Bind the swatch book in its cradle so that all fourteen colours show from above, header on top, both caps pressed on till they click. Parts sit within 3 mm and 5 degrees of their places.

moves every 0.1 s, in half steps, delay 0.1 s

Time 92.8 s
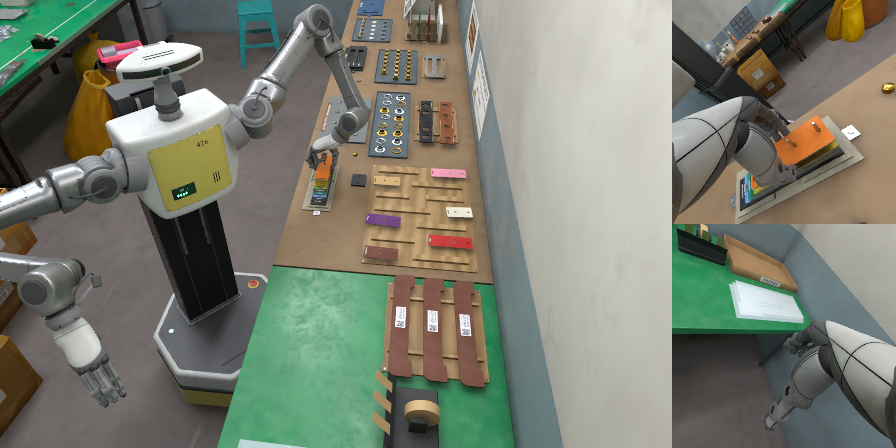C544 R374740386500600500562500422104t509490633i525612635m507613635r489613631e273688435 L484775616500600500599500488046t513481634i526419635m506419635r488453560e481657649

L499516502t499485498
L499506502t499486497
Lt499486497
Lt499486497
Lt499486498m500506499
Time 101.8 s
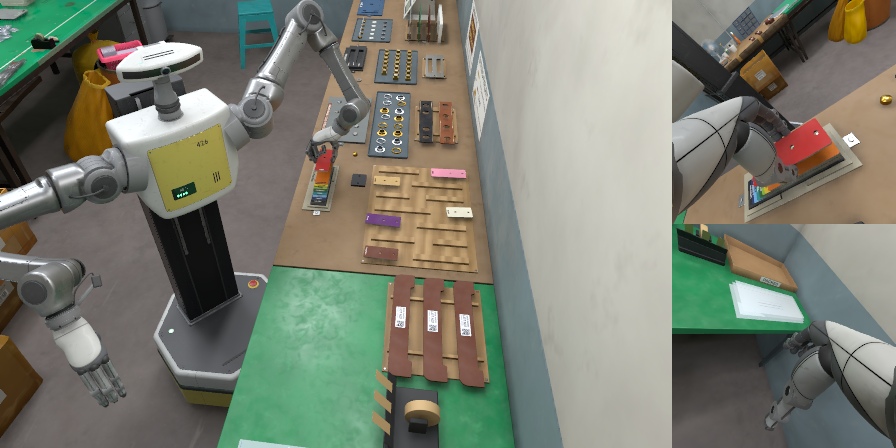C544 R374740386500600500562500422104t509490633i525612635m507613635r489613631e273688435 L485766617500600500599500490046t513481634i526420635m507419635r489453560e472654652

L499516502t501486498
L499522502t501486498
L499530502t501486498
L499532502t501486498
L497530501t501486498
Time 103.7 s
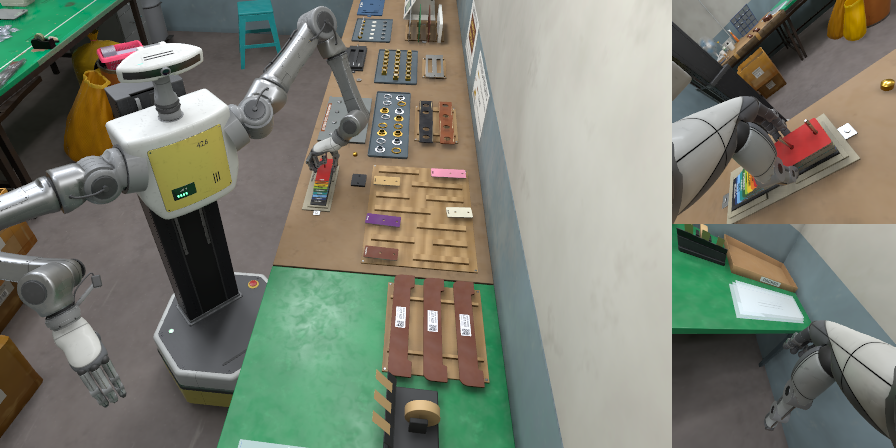C544 R374740386500600500562500422104t509490633i525612635m507613635r489613631e273688435 L485776617500600500599500490049t513483634i526418635m507418635r489453560e482657648

L497476501t499504500i500495500m500495500
L497452501t499507500i500491500m500491500r500502505e457484516
L516434501500506500500e455482515
L547430501500518500500r500501506e478488505
L581446503500532500500t500501500r500501506e516502493
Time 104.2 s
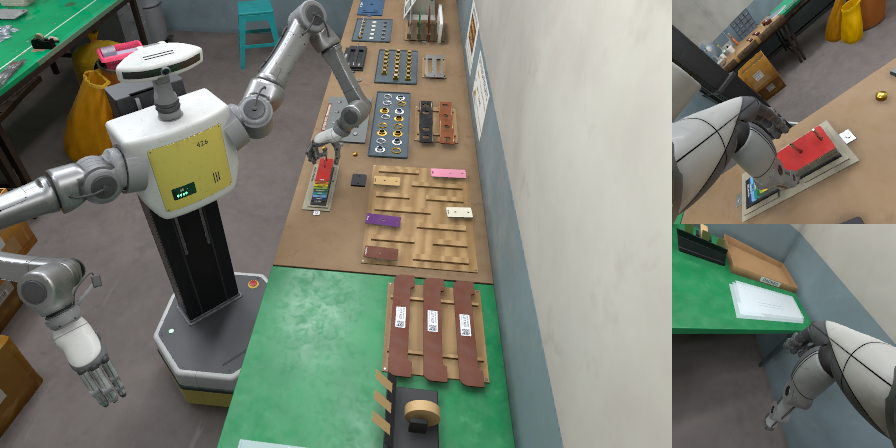C544 R374740386500600500562500422104t509490633i525612635m507613635r489613631e273688435 L489763617500600500599500484065t512490634i526409635m507409635r489455566e474653651

L614474503500544500500e557518481
L631492502500550500500r500501503e578528469
L635498502502552501500r500501502e581532465
L634500504501552498500
L633500503502552497500
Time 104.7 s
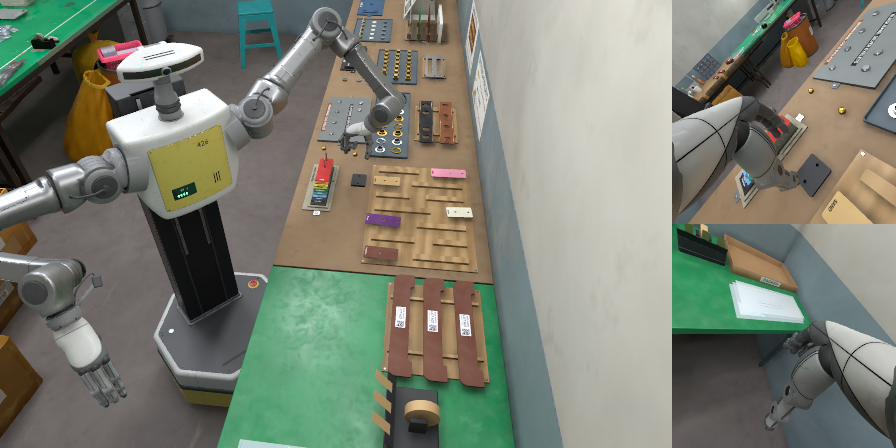C544 R374740386500600500562500422104t509490633i525612635m507613635r489613631e273688435 L522759618499600499582501443065t512490634i526409635m507408635r489457571e491659643

L632502500502552497500
L634502501501552498500
L633504503501552498500
L633506503500554496500
L633510503500554496500
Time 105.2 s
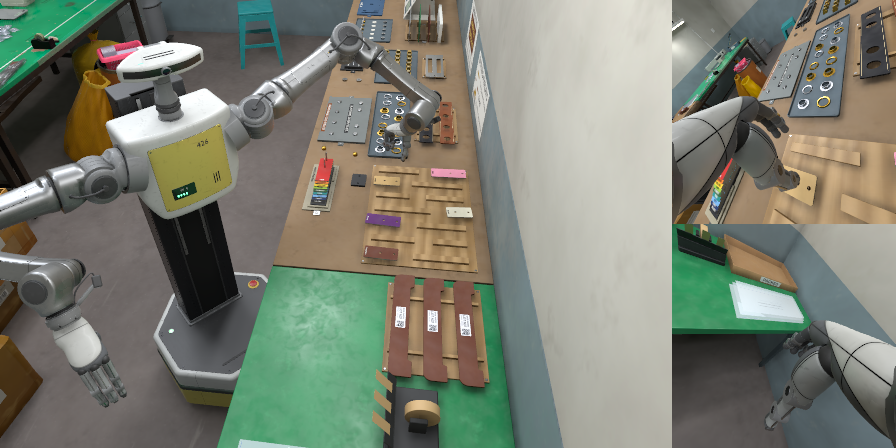C544 R374740386500600500562500422104t509490633i525612635m507613635r489613631e273688435 L555760618498600499551501414065t512490634i526409635m507408635r489457571e504666634

L633512503500552496500
L631520502502552497500
L629528500502552497500
L615542501500546496500
L593558502500538496500e540550443
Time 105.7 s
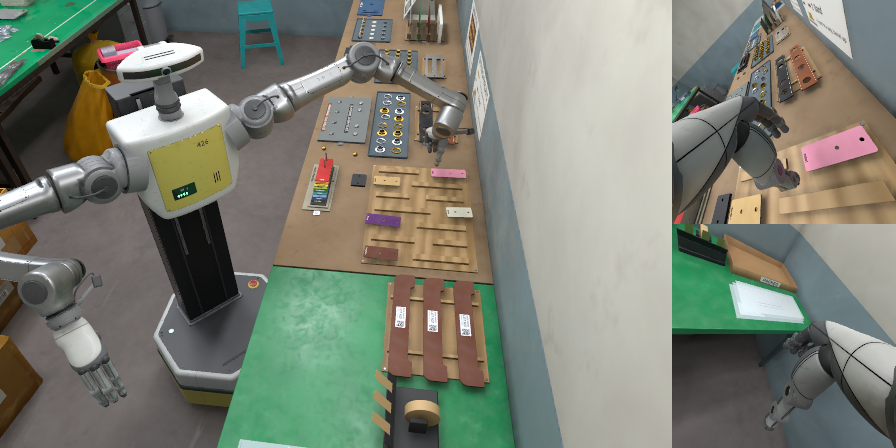C544 R374740386500600500562500422104t509490633i525612635m507613635r489613631e273687435 L592767619498600500503500400065t512490634i526409635m507408635r489457571e520679618

L563562501500526496500
L532554501500514496500
L511538502
L500518500
L498504499
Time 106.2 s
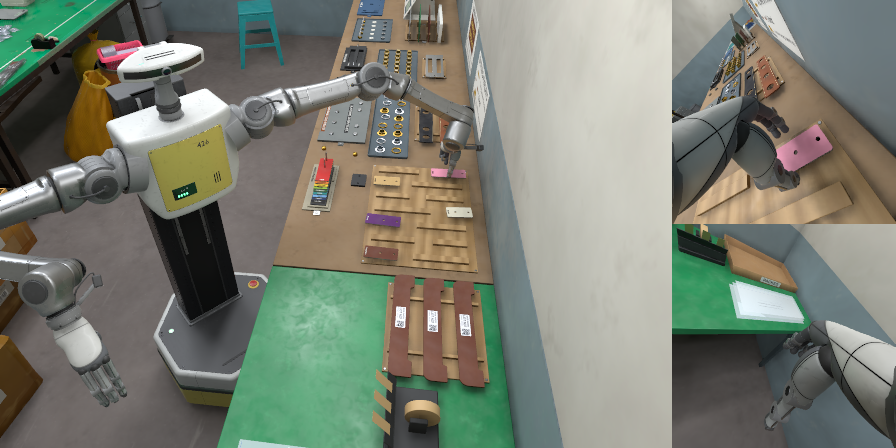C544 R374740386500600500562500422104t509490633i525612635m507613635r489613631e273687435 L602780619499600500491500400065t512490634i526409635m507408635r489457571e525687610

L498498499501502498500
hold
hold
hold
L499514502t501496500i500504500m500503500
L499526502t501493500i500507500m500507500
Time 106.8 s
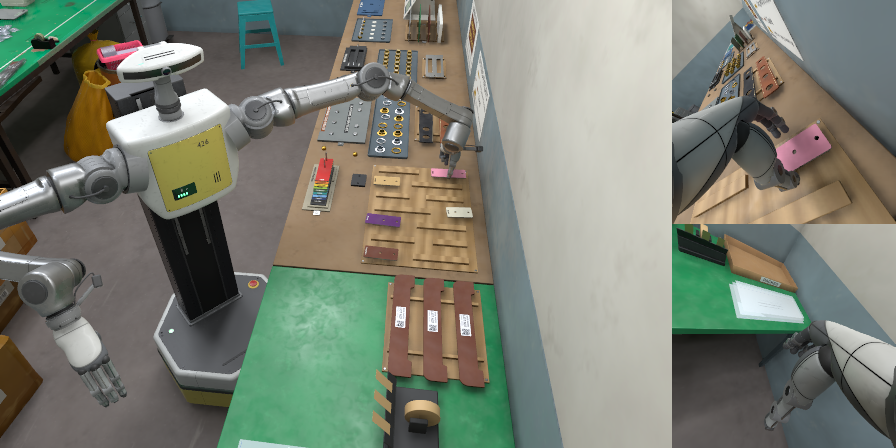C544 R374740386500600500562500422104t509490633i525612635m507613635r489613631e273687435 L602780619500600500490500400065t512490634i526409635m507409635r489457571e525688610

L498520499t502490500i500510500m500510500
Lt502491500i500505500m500506500
L497498501t501497500i500505500m500505500
Li499502500m500501500
Lt500494499i499504500m500504499r500500498
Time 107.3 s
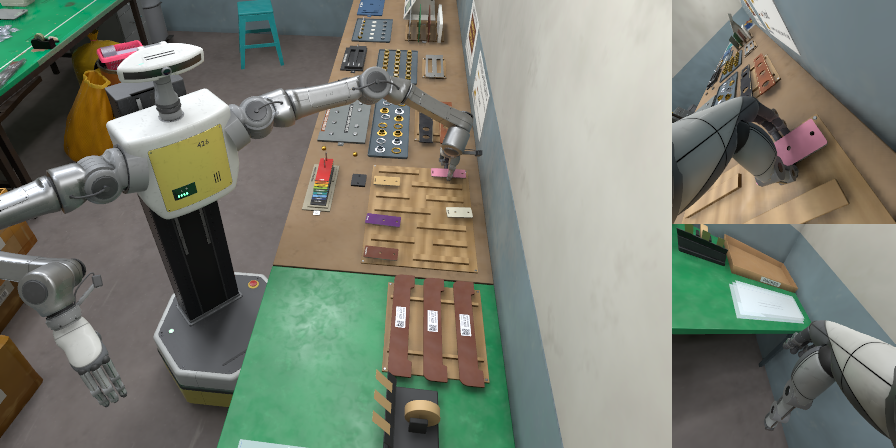C544 R374740386500600500562500422104t509490633i525612635m507613635r489613631e273687435 L602784619500600500490500400048t513481634i526418635m507417636r489457571e525690609

Lt501487498i499505499m500505498r500500497
L497492501t501486498i499506499m499506498r500500497
L497482501t501485498i499508499m499508499r500500497
L494458501t501486498r500500497
L486432500500496500500t500486498i500508499r500500497
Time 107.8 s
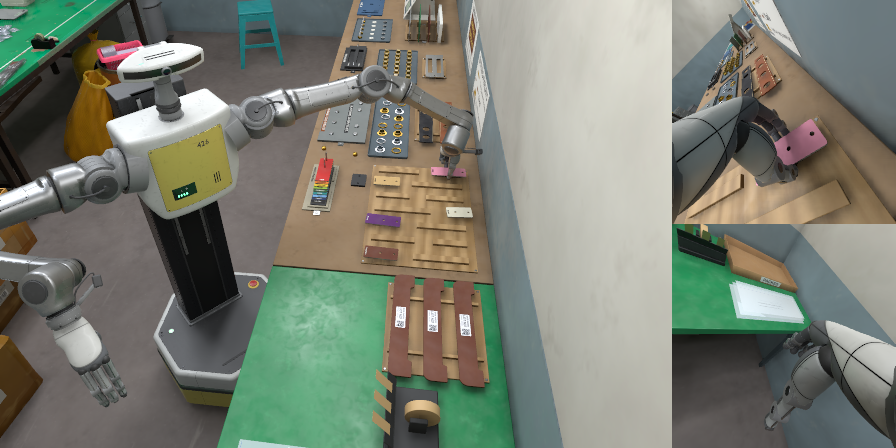C544 R374740386500600500562500422104t509490633i525612635m507613635r489613631e273687435 L602782619500600500490500401046t513480634i525419635m506419635r489457567e525689610

L453412499500484500500t500486498m500507498r500500497
L417410500500470500500t500485498r500499497
L388428501500458500500t500485498r500499497
L371450500499450502500t500485498
L363468500499448502500t500485497r500499498
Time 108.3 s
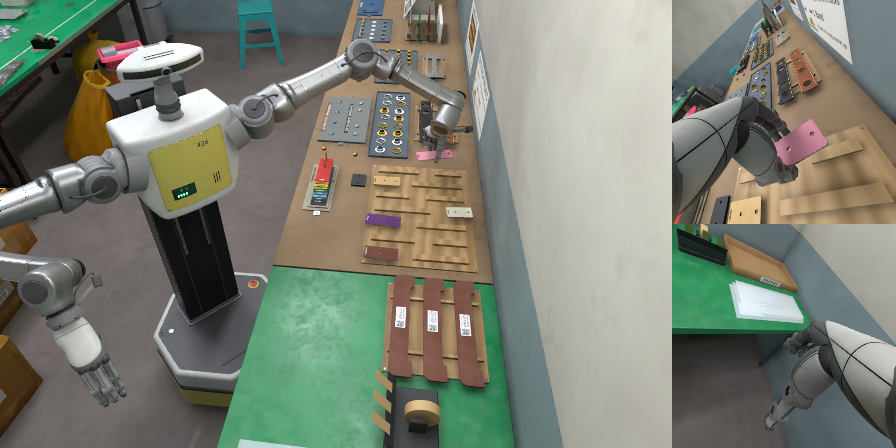C544 R374740386500600500562500422104t509490633i525612635m507613635r489613631e273687435 L579761619501600500519500402045t513481634i526419635m507419635r489456562e514671625

L361480500498446503500t500485497
L358486501500446504500t500485497r500498499
L358490501500446504500t500485498
L358494501498446503500t500485498e444474545
L358496501498444503500t500485498e442478544
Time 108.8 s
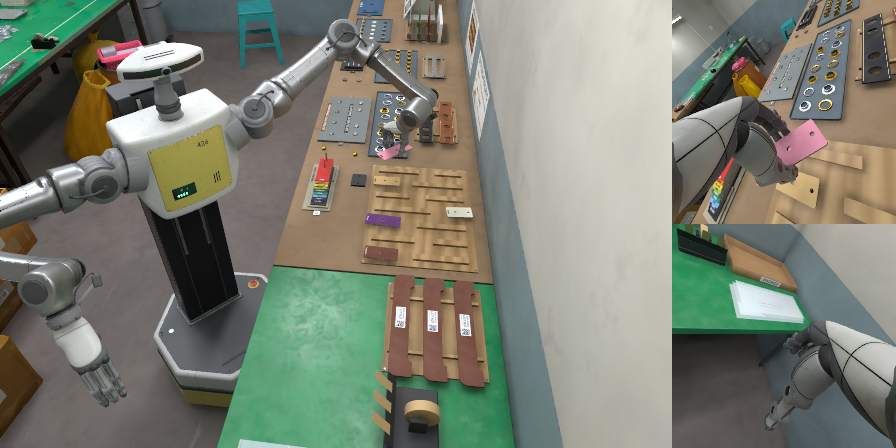C544 R374740386500600500562500422104t509490633i525612635m507613635r489613631e273688435 L546757619502600501559499419045t513481634i526419635m507419635r489454560e502664636

L358498501498444503500t500485497e437476541
L358500501498446503500t500485497e432474538
L358502501498446503500t500485497e428474535
L358502501498446503500t500485498e423472532
L368508500498448503500t500485498e426476527
